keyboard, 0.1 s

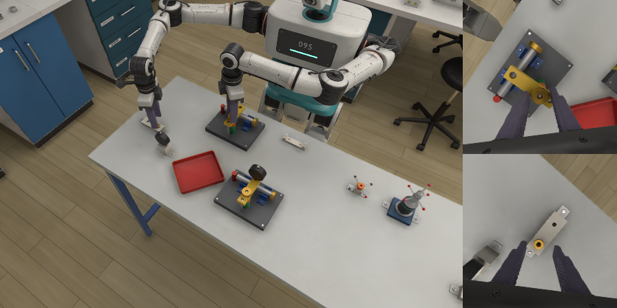R -294 905 806, 0 100 0, 5 0 100, 51. L 3 840 773, 0 100 0, 24 0 -97, 40. Base. Camera 959, 0 82 58, 100 0 0

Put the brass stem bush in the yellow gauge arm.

L> d1 q12
